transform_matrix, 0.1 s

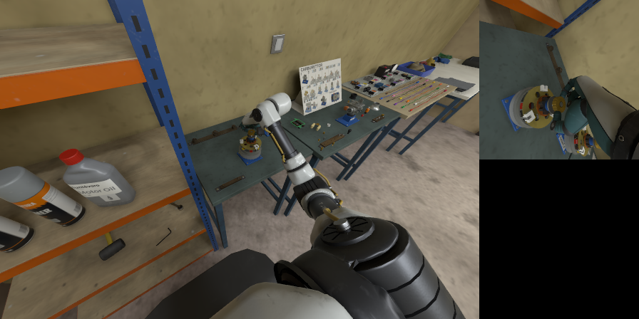R 548 -411 148, 15 -27 -95, 87 50 0, 16, tips 16 25 107, 18 68 107, 7 45 63, -10 41 57, -22 41 52. Base. Head -31 46. Camera 75 -47 611, 57 -36 -73, -52 -85 1
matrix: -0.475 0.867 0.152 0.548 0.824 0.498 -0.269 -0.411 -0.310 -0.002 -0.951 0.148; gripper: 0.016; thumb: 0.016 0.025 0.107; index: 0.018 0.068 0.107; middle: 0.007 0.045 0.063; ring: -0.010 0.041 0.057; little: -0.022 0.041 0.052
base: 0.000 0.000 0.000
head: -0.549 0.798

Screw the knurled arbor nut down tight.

matrix: -0.051 0.999 0.005 0.545 0.985 0.051 -0.162 -0.409 -0.162 -0.003 -0.987 0.146; gripper: 0.001; thumb: 0.018 0.035 0.103; index: 0.019 0.057 0.103; middle: 0.007 0.044 0.064; ring: -0.010 0.043 0.056; little: -0.022 0.042 0.051
